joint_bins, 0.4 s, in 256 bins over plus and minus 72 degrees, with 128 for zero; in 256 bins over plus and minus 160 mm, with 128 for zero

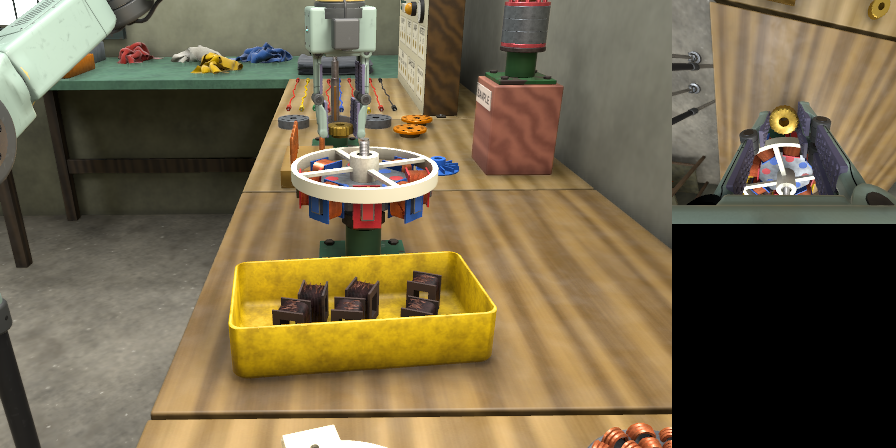R joints -88 111 74 102 66 100 -127, 616 244 151, 0 0 -100, 95 30 0, 34. Torso joints 562. Base. Camera 708 -534 328, -12 92 -38, 99 12 -1

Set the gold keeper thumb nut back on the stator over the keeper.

143 132 120 124 123 135 116 50 128 128 128 128
